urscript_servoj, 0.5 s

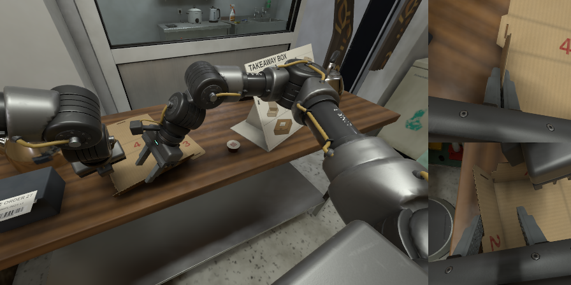R joints 96 32 -86 114 -56 4 -109, 508 -34 59, 13 61 -78, 95 15 28, 51. L joints 116 2 -118 101 -69 -11 16, 601 66 33, 54 9 -84, 16 -99 0, 1. Torso joints 674. Base. Head -29 40. Camera 123 -41 441, 67 -37 -65, -48 -88 0
servoj([1.6768, 0.5501, -1.4976, 1.9824, -0.9851, 0.0611, -1.8954]) # right
rq_move(137) # right
servoj([2.0326, 0.0356, -2.0554, 1.7554, -1.1961, -0.1861, 0.2833]) # left
rq_move(252) # left
set_torso([0.674])
set_base([0.000, 0.000, 0.0000])
set_head([-0.5012, 0.7034])

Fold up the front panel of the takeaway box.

servoj([1.7033, 0.4467, -1.5250, 1.6669, -1.0617, 0.3395, -1.9557]) # right
rq_move(138) # right
servoj([2.0269, 0.0326, -2.0585, 1.7614, -1.1914, -0.1944, 0.2823]) # left
rq_move(254) # left
set_torso([0.673])
